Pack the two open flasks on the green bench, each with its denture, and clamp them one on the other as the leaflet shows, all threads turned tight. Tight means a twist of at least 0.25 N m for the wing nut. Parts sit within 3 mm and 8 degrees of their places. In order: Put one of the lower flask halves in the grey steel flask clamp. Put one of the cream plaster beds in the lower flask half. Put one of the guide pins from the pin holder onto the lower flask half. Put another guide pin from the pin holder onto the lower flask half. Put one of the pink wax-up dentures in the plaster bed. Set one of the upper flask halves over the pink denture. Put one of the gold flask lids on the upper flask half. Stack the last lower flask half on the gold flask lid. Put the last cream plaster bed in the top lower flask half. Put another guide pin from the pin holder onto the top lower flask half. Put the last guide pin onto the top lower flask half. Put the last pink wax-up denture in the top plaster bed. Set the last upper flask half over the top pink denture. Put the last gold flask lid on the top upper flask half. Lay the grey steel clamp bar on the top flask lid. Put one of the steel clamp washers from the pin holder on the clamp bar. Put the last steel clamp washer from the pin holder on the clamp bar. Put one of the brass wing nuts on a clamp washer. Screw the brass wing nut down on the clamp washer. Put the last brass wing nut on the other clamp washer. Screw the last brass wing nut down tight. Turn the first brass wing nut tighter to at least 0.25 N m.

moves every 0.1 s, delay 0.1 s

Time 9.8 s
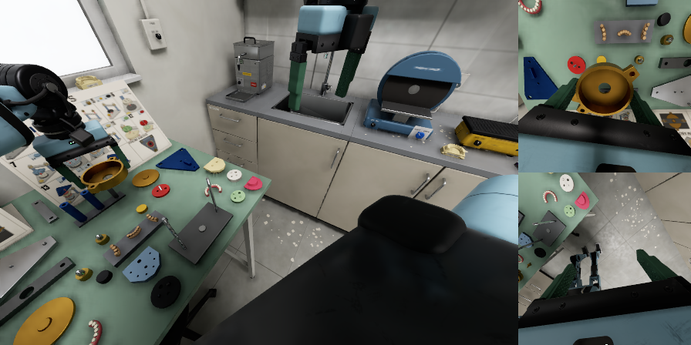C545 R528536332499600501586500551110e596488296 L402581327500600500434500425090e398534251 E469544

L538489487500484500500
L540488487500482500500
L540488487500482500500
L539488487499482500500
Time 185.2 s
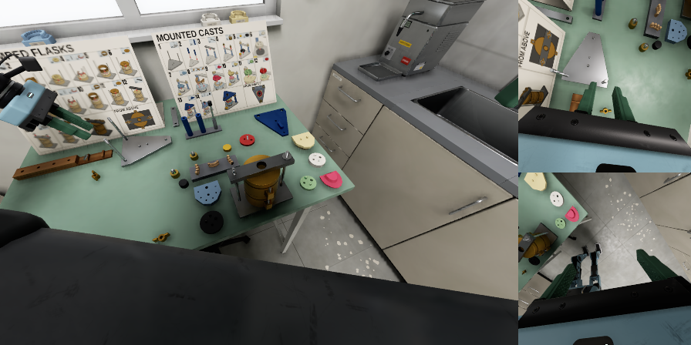C555 R587531293500600501599500486110e616484222 L380583341544588518537500407030e356544255 E508554

L455524508502500496500e503502510
L456529507502500496500e506503514
L460531507502500496500e509506521
L465533505501500497500
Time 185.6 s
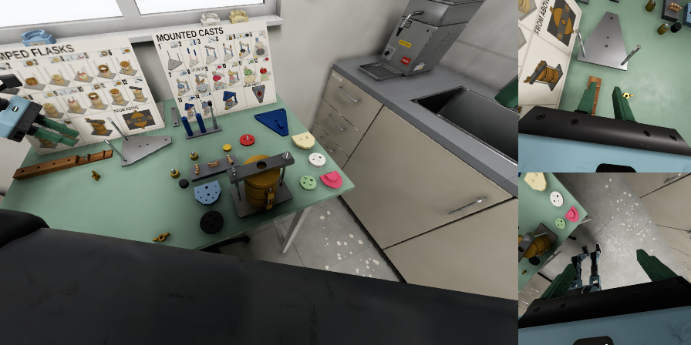C555 R587531293500600501599500486110e616484222 L358596345551583521537501407030e359546262 E508554

L477531504
L490528502500499500500
L498519500
L499509500
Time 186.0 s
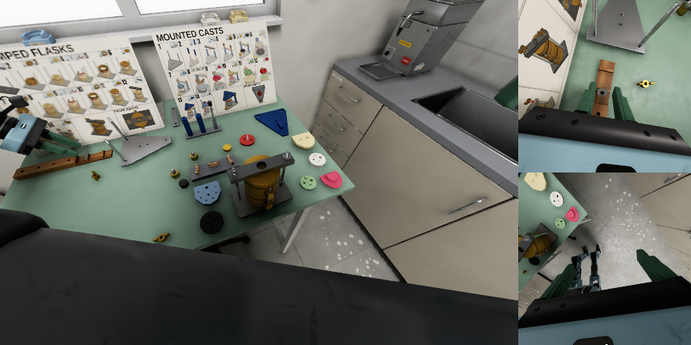C555 R587531293500600501599500486110e616484222 L352606346552583521537500407030e362550268 E508554

L500503500
hold
hold
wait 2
L500509500500500499500
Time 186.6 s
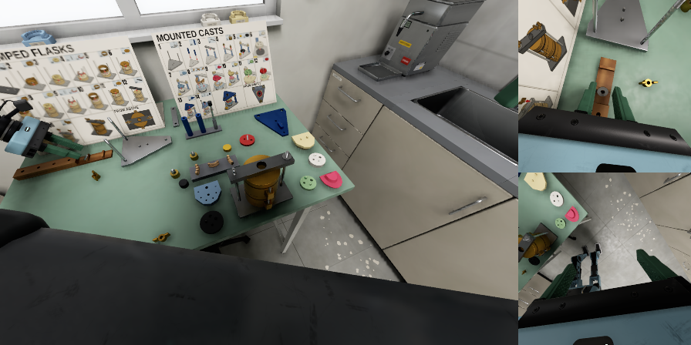C555 R587531293500600501599500486110e616484222 L352608346552583521537501407030e362551269 E508554

L500517500
L500515501500500499500
L500507501
L501503500
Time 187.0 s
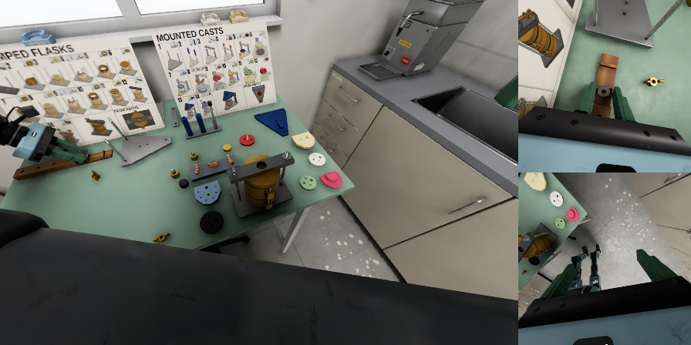C555 R587531293500600501599500486110e616484222 L352613346553582521537500407030e364554271 E508554

hold
hold
L500501500500500500482
hold
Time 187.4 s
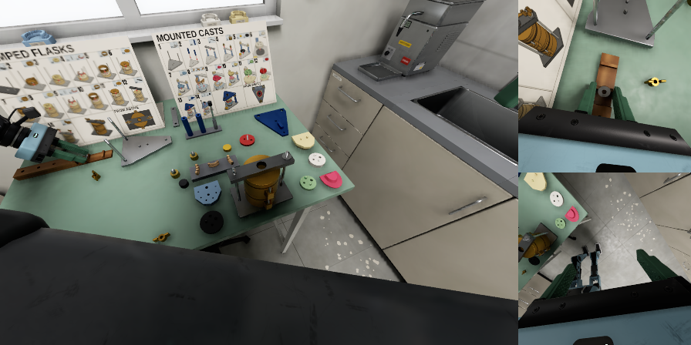C555 R587531293500600501599500486110e616484222 L352613346553582522537500407030e363554271 E508554

hold
hold
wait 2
L500490500
L500479501
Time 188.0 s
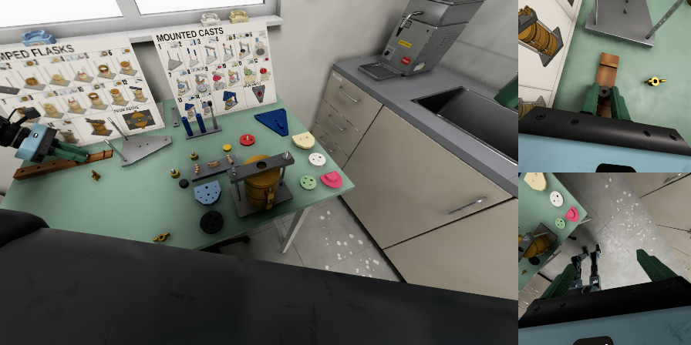C555 R587531293500600501599500486110e616484222 L352613346553582521537500407021e363553270 E508554

L500475500
L500479500
L500488500
L500497500
